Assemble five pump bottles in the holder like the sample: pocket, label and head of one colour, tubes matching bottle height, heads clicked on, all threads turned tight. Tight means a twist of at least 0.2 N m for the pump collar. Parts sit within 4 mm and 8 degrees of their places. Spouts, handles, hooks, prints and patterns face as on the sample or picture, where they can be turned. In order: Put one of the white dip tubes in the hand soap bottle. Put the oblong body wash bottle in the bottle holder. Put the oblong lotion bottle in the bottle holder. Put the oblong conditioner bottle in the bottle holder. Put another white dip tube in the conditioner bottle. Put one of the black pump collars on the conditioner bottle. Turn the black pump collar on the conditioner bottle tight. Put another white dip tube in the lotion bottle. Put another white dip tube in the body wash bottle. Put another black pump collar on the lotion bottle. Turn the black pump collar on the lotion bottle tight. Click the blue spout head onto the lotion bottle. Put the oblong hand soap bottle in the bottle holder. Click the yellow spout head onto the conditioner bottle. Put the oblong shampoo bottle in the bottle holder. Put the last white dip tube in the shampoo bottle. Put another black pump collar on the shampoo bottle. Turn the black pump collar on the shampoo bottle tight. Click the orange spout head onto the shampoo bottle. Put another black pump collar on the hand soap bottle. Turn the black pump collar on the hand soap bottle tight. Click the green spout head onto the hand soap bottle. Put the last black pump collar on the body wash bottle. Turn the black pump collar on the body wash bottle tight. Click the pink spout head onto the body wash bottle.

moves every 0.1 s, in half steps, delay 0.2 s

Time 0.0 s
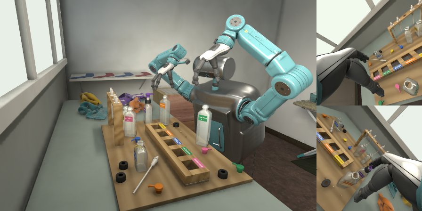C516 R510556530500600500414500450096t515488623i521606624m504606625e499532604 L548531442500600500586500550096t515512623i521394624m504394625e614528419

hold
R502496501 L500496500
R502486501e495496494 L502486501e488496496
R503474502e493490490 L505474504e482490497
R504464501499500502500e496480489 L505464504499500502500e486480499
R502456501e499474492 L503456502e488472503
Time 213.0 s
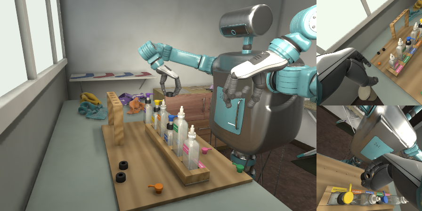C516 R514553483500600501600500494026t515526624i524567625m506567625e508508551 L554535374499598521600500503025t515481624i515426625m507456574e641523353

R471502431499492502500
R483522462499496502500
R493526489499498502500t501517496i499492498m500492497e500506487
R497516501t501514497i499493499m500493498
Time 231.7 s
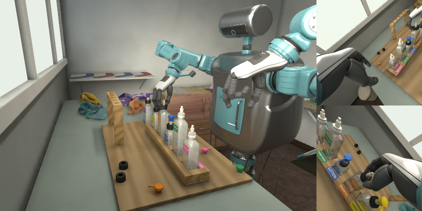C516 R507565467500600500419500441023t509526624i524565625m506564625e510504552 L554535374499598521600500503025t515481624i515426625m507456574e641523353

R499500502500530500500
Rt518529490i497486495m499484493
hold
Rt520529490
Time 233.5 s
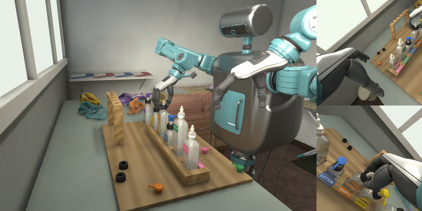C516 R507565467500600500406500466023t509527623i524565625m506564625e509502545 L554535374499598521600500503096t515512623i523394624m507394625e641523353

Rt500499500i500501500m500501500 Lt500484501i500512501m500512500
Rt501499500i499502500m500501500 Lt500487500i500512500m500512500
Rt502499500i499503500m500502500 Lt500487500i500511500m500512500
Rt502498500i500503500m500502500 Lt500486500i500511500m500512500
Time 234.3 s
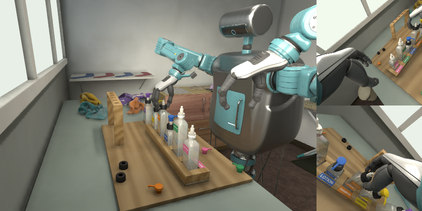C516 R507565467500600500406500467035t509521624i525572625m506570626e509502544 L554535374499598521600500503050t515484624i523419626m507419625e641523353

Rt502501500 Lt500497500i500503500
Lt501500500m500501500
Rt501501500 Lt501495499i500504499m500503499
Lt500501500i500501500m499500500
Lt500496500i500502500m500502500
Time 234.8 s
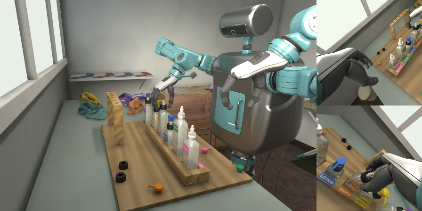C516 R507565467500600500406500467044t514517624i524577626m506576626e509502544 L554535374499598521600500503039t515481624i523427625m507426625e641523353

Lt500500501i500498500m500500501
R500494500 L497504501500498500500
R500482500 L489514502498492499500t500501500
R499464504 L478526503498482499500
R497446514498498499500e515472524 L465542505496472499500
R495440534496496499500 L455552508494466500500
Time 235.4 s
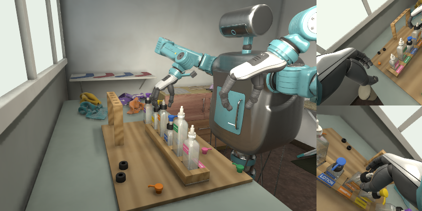C516 R507563467500600500406500467044t515517624i524577626m506576626e509501545 L553536374499598520600500505037t515479625i523427625m506427626e640523353

R490450566494490498500 L450556510494464500500
R484464594493488495500 L450556510494462500500
R483472604493486495500 L451556508494462498500e442514490
R483472604493486495500 L452556509494462498500
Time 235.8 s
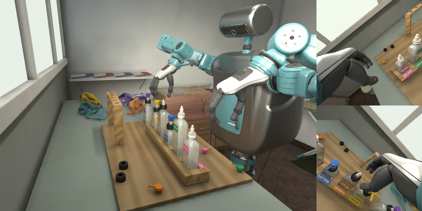C516 R506552474500600498407499464044t515517624i524577625m506576626e513497556 L544547375496599516596500528038t515480624i523426625m506427626e634525351

R482472602493486495500 L451556506494462498500
R481472603493486495500 L451558506494462498500
R481472603493486495500 L449556506495462496500
R481472603493488495500 L451556508495462496500
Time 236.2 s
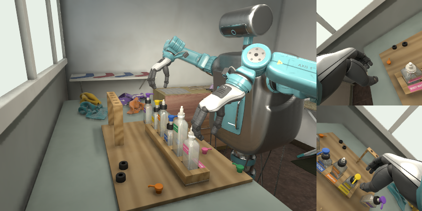C516 R503546496504600492411500455044t515517624i524577625m506576626e524506584 L534558377494599511585500553038t515480624i523426625m506427626e620529350

R481472603493486495500 L451556508495462496500
R482474602493486495500 L451558506495462496500
R484474596495486496500 L451558506497462497500
R486478584497488497500 L451558508497462497500
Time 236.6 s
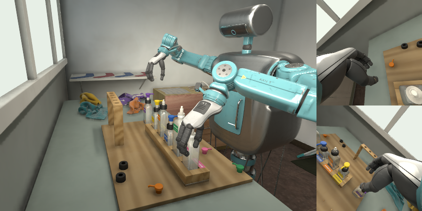C516 R499540517508599487416500446044t515517624i524577625m506576626e540517602 L523570378494600506567500574038t515480624i523426625m506427626e603535352

R490484560497492497500 L451556508496462494500
R494490536499496497500 L449556508496462494500
R497496516 L449558506498464495500e430522548
L456552506499466496500
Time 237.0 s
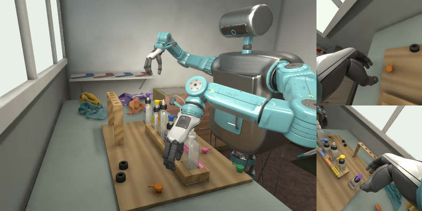C516 R496536534512598484420499439044t515517624i524577625m506576626e549522608 L513582379496600502544500590038t515480624i523426625m506427626e586542360

L465538503499474497500
L478526503498482499500
L489512502
hold
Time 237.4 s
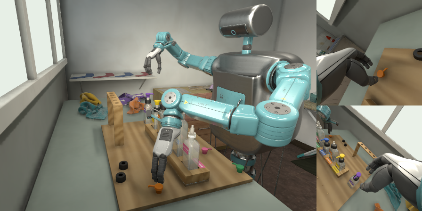C516 R496535537512598484421500439044t515517624i524577625m506576626e550523608 L504593380500600501521499598038t515480624i523426625m506427626e573546369

hold
L501508498
L500518500
L502532501
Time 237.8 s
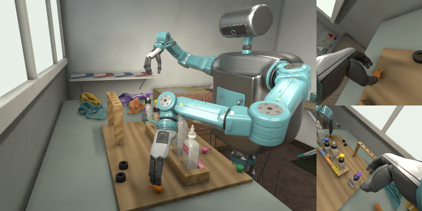C516 R496535536512598484421500439044t515517624i524577625m506576626e550523608 L502594381500600500518500598038t515480624i523426625m506427626e571547371

L502538501
L500532500
L500522500
hold
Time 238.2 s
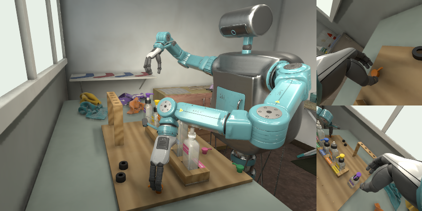C516 R496535536512598484421500439044t515517624i524577625m506576626e550523608 L502600381500600500518500598038t515480624i523426625m506427626e572550372

L500504500
hold
hold
hold
Lt500495500i500504500m500506500
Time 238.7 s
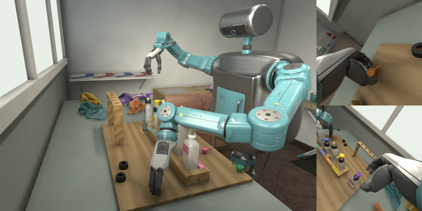C516 R496535536512598484421500439044t515517624i524577625m506576626e550523608 L502603381500600500518500598038t515480624i523426625m506427626e572551372

hold
Lt500495500
Lt500496500i500504500m500506499
Lt500496500i500504500m500506500
Lt500496500i500504500
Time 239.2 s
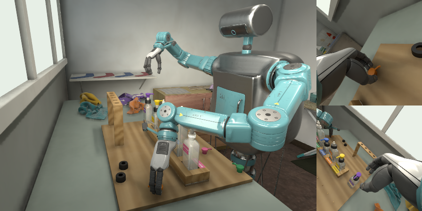C516 R496535536512598484421500439044t515517624i524577625m506576626e550523608 L502603381500600500518500598028t515475624i523430625m506433626e572551372

Lt500501500i500504500m500501500
Li500504500m500499499
Li500504500
Li500504500
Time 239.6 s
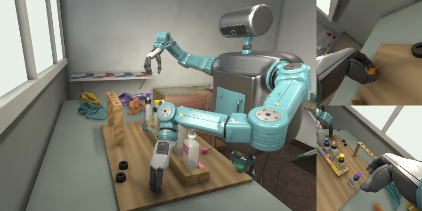C516 R496535536512598484421500439044t515517624i524577625m506576626e550523608 L502603381500600500518500598023t516474625i523435625m506436626e572551372

Li500504500
Li500505500
Lt500495499i500501500m500501500
Lt500490498i500502499m500503499
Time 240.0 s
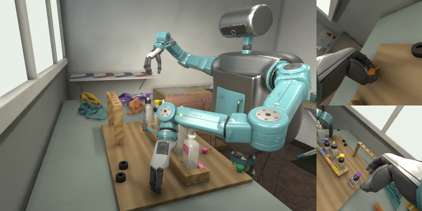C516 R496535536512598484421500439044t515517624i524577625m506576626e550523608 L502603381500600500518500598022t515475624i523439625m506435625e572551372

Lt501489498
Li499504498m500504499
L500492500t501491498i499506498m500505499
L500478500t501489497i499507497m500506498
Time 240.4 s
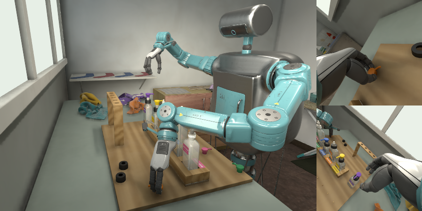C516 R496535536512598484421500439044t515517624i524577625m506576626e550523608 L502603381500600500518500598019t515472624i524438626m506436625e572551372

L499460502500508500500t501488497i499507498
L499444502500520500500i499507498
L500438500500530500500e516462474
L500440500501536498500
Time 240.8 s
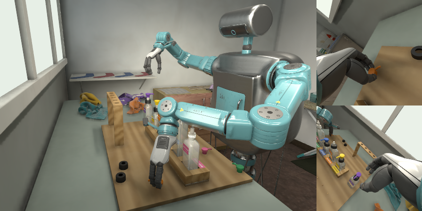C516 R496535536512598484421500439044t515517624i524577625m506576626e550523608 L502597381500600500522500598018t515472624i524439625m507437625e572550371

L500448506501538498500
L501454515500540500500
L502458524500540500500
L502462530500538500500
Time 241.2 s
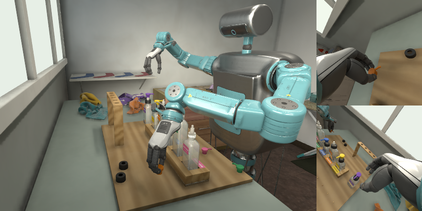C516 R496535536512598484421500439044t515517624i524577625m506576626e550523608 L502585382500600500546500589018t515472624i524440625m507437625e576543366

L500466536500538500500
L503472541500538500500t502487497
L503474546502538501500
L503476547502538501500
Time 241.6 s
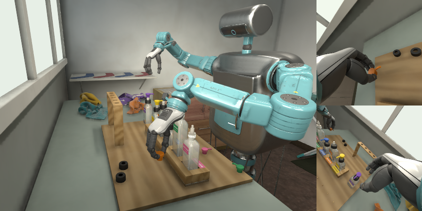C516 R496535536512598484421500439044t515517624i524577625m506576626e550523608 L503578389500600500569500572018t515472624i524440625m507437625e579539363

L501478551500538500500e499484497
L503478552500538500500
L503478552501538498500
L503478552501538498500
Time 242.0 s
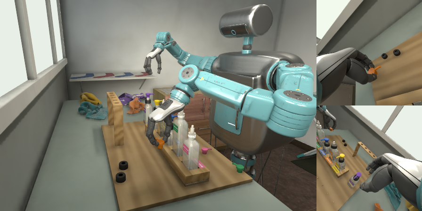C516 R496535536512598484421500439044t515517624i524577625m506576626e550523608 L503573399500600500587501550018t515472624i524439625m507437625e579537363

L502480554500540500500
L502478554502540501500
L502478554502538501500
L502478554500538500500
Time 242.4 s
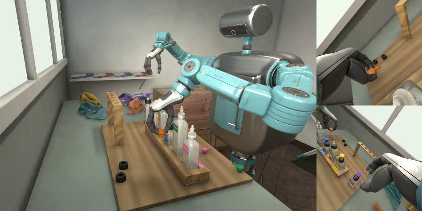C516 R496535536512598484421500439044t515517624i524577625m506576626e550523608 L504568410500600499597500524018t515472624i524439625m507437625e578535363

L503480552500538500500
L503478552500538500500
L503478552500538500500
L503478552501538498500
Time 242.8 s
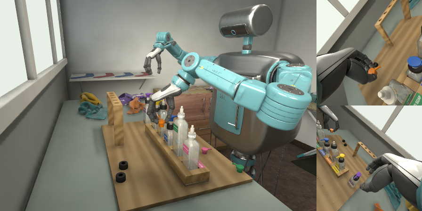C516 R496535536512598484421500439044t515517624i524577625m506576626e550523608 L505564421500600500600500496018t515472624i524439625m507437625e575534365

L502480554503538499500
L502480554502538501500e482488515
L503478552500540500500
L505478553500540500500t503488497i498507498m499506498
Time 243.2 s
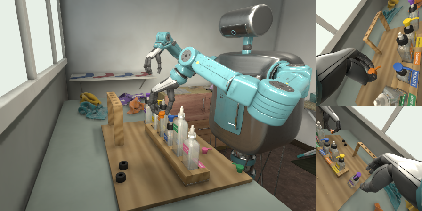C516 R496535536512598484421500439044t515517624i524577625m506576626e550523608 L505559432500600500595500469018t515472624i524439625m507437625e571532368

L502478554500538500500
L502480554500538500500
L502478554502538501500
L503478552502538501500
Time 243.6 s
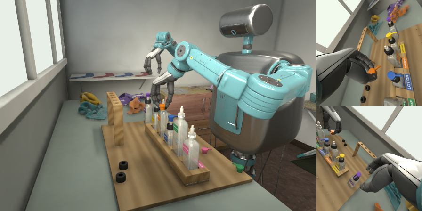C516 R496535536512598484421500439044t515517624i524577625m506576626e550522608 L506555444500600500582500443018t517472624i524439625m506438625e566530373

L503478552500538500500
L503480552500538500500
L502478554500538500500t500487496m500504498
L502478554500538500500
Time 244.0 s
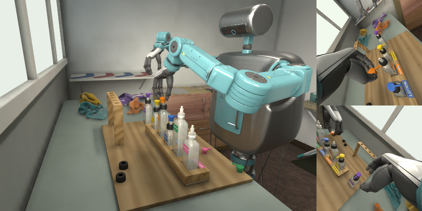C516 R496535536512598484421500439044t515517624i524577625m506576626e550522608 L507550455500600500563500422018t517472624i523439625m506438625e560529379

L503482547500534500500
L502486537500528500500
L502490524500518500500
hold
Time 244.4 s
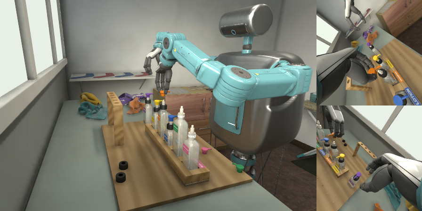C516 R496535537512598484421500439044t515517624i524577625m506576626e550522608 L507546465500600500541500409018t516471624i523439625m506437625e554527389

hold
Lt500488497
hold
L500502500
L502512501501502498500
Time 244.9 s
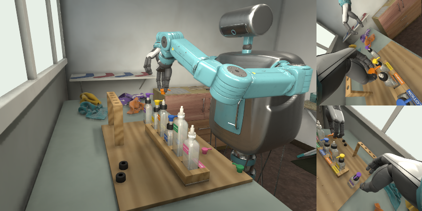C516 R496535536512598484421500439044t515517624i524577625m506576626e550522608 L507545467500600500536500407018t516471624i523439625m506437625e552526392

L502524501503504499500
L502528501503506499500
L502524501501504498500
L502514501
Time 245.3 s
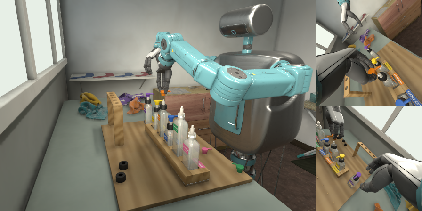C516 R496535536512598484421500439044t515517624i524577625m506576626e550522608 L508548467501600501535500406018t516472624i523439625m506437625e553528391

hold
hold
hold
L500504500
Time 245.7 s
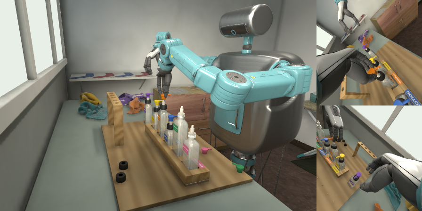C516 R496535536512598484421500439044t515517624i524577625m506576626e550522608 L508551467501600501533500406018t516472624i523439625m506437625e553530391

L502508501
L502510501
L500512500
L500514500i499508497m500505498
L500514500t500485496i499509497m500506498
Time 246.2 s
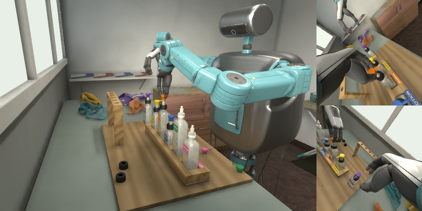C516 R496535536512598484421500439044t515517624i524577625m506576626e550522608 L508552467501600501533501406018t516472624i523439625m506437624e553531391

Lt501483495i499510497m500507498
L498510499t501482495i498510497
hold
hold
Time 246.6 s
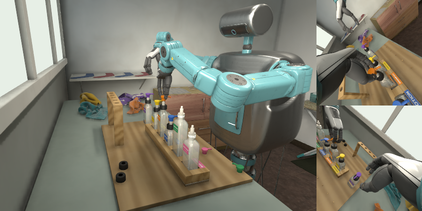C516 R496535536512598484421500439044t515517624i524577625m506576626e550522608 L508553468501600501533501406018t515472624i524440625m506438624e553532391

L500510500500494500500t502479493i498511496m500509497
L500510500500488500500t503472490i498515494m499512495
L499514497e503498492
L499518497498496499500t504472489i497515494
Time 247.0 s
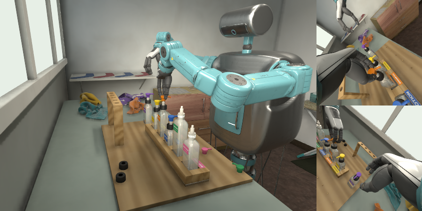C516 R496535536512598484421500439044t515517624i524577625m506576626e550522608 L508553468501600502534501406017t515472624i523440625m506438624e553532391

L499522497m500512495
L499526497t504472489
L499528497
L498528499t503471489i498513495
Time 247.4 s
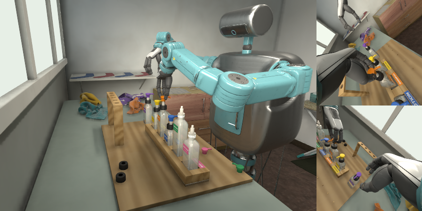C516 R496535537512598484421500439044t515517624i524577625m506576626e550523608 L508554468500600501538501408016t515471624i524441625m505438624e554531390

L499528497
L499526497
L499516497
L499506497
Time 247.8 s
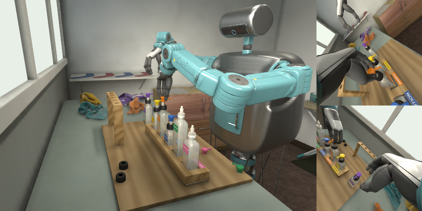C516 R496535537512598484421500439044t515517624i524577625m506576626e550523608 L508555468500600502538502408016t515471624i524441625m506438623e554532389

L497500497
R498500499 L499498497
L501500498
L500502500
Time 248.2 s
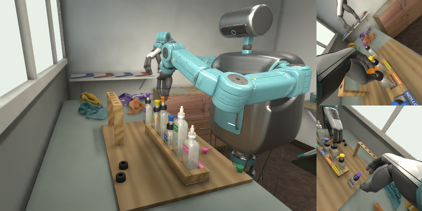C516 R496535537512598484421500439044t515517624i524577625m506576626e550523608 L508554468500600501538501408016t515471624i524441625m506438623e553531390

hold
hold
hold
L500502500t502481494i498509497m500509497
L500500500t500495499i500502499m500502499
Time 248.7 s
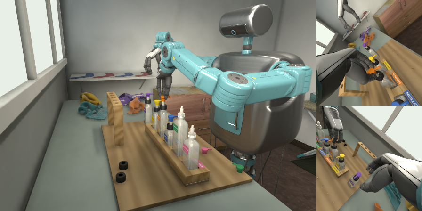C516 R496535536512598484421500439044t515517624i524577625m506576626e549523608 L508553468501600501538501408016t515471624i524440625m506438624e553531390

Lt500501500i500499500m500499500
L500500500t500501500i500499500m500499500
L496498499t500502500i500498500m500498500
L491498495t500502500i500498500m500497500
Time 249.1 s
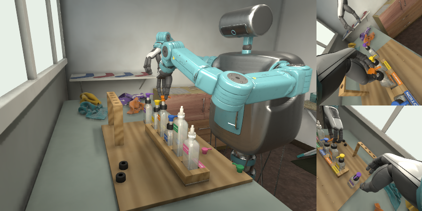C516 R496535536512598484421500439044t515517624i524577625m506576626e549523608 L508553468501600501538500408020t515473624i525439625m506436624e553531390

Lt500506500i500490500m500492500
Li499489500m500492501
Lt500503500i499492500m500495501
Li499498500m500499501
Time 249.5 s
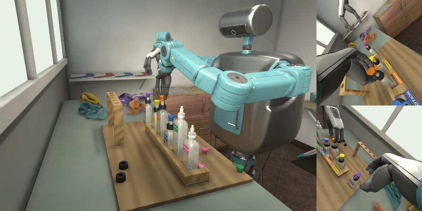C516 R496535536512598484421500439044t515517624i524577625m506576626e550523608 L507553467501600501538500408029t515476624i525433625m506431624e553531390

hold
Lt500494500i500505500m500504500
Lt500495500m500505500
Li500505500m500505500
Lt500496500i500505500m500505500
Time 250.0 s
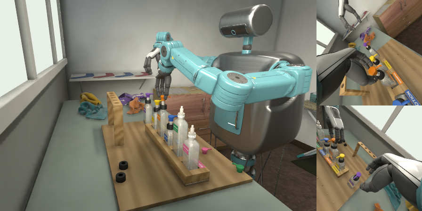C516 R496535536512598484421500439044t515517624i524577625m506576626e550523608 L507553467501600501538500408030t515476624i524430625m506430625e553531390

Li500505500m500505500
Lt500497500i500505500m500505500
Lt500502500i500500499m500505500
Li500499500m500505500
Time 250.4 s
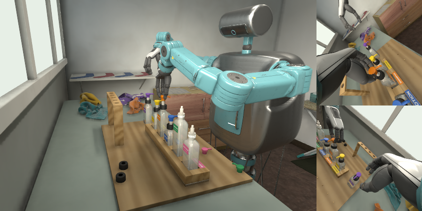C516 R496535536512598484421500439044t515517624i524577625m506576626e550523608 L507553467501600501538500408022t515472624i524435626m506436625e553531390

Lt501492498i499504499m500502499
Lt501484496i499508498m500504497
Lt501487497i499506498m500501498
Lt501488497i499506498m500504498
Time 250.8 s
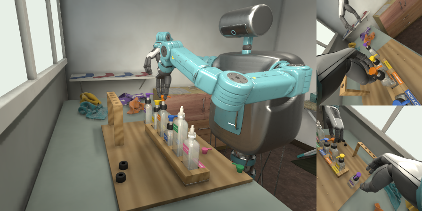C516 R496535536512598484421500439044t515517624i524577625m506576626e550523608 L507553467501600501538500408020t515473624i524436625m506439626e553531390

Lt501487497i499507498m500505498
Lt501486497i499508498m500506498
hold
Lt502484495i499510497m499507497
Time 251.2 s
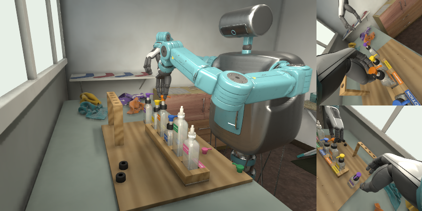C516 R496535536512598484421500439044t515517624i524577625m506576626e550523608 L507553467501600501538500408019t515471624i524436625m507438625e553531390

L500506500t502479493i498512496m499509496
L500512500
L500518500t503477492i498514496m500511496
L498522499t503474490i498516495m500512495
L498526499t504471488i497517494m499513494
